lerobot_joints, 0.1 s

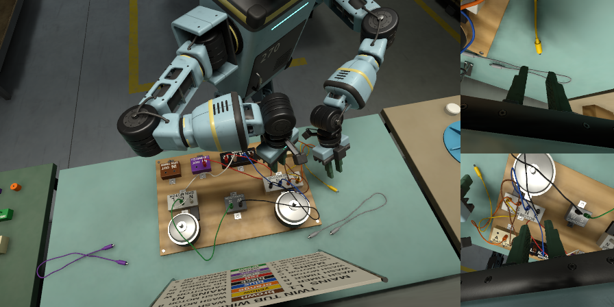R joints 114 73 -92 125 -87 91 52, 380 -337 235, 15 0 -99, 1 -100 0, 23. L joints 103 -13 -112 74 64 -64 88, 496 -157 85, 51 -10 -85, 18 98 -1, 28. Torso joints 503. Base. Camera 546 -642 916, -37 30 -88, 70 71 -5
{"right_j1.pos": 114.3, "right_j2.pos": 73.0, "right_j3.pos": -91.7, "right_j4.pos": 125.0, "right_j5.pos": -87.3, "right_j6.pos": 91.3, "right_j7.pos": 51.7, "right_grip.pos": 21, "left_j1.pos": 102.7, "left_j2.pos": -13.3, "left_j3.pos": -112.2, "left_j4.pos": 73.6, "left_j5.pos": 64.3, "left_j6.pos": -63.6, "left_j7.pos": 88.5, "left_grip.pos": 26, "t1.pos": 502.7, "forward.pos": 0.0, "left.pos": 0.0, "turn_left.pos": 0.0}

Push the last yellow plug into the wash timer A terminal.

{"right_j1.pos": 114.2, "right_j2.pos": 73.0, "right_j3.pos": -91.7, "right_j4.pos": 125.0, "right_j5.pos": -87.3, "right_j6.pos": 91.2, "right_j7.pos": 51.7, "right_grip.pos": 21, "left_j1.pos": 100.6, "left_j2.pos": -14.1, "left_j3.pos": -113.4, "left_j4.pos": 71.0, "left_j5.pos": 62.8, "left_j6.pos": -62.0, "left_j7.pos": 88.1, "left_grip.pos": 26, "t1.pos": 502.8, "forward.pos": 0.0, "left.pos": 0.0, "turn_left.pos": 0.0}
